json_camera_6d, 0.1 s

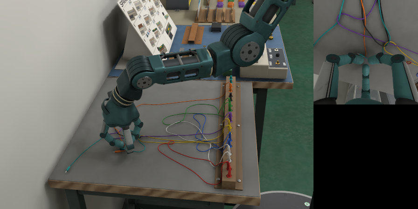R -83 118 1056, 10 85 52, 98 1 -21, 13, tips 0 -15 137, 13 7 136, -13 7 137. Base. Camera 677, -6 -84 -54
{"arm": {"position": [-0.083, 0.118, 1.056], "rotation": [0.185, -0.527, 0.829, 0.978, 0.011, -0.210], "gripper": 0.013, "thumb": [0.000, -0.015, 0.137], "index": [0.013, 0.007, 0.136], "middle": [-0.013, 0.007, 0.137]}, "base": [0.000, 0.000, 0.000]}

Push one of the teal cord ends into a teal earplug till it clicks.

{"arm": {"position": [-0.080, 0.123, 1.062], "rotation": [0.202, -0.535, 0.821, 0.970, -0.008, -0.243], "gripper": 0.013, "thumb": [0.000, -0.015, 0.137], "index": [0.012, 0.008, 0.137], "middle": [-0.013, 0.008, 0.137]}, "base": [0.000, 0.000, 0.000]}
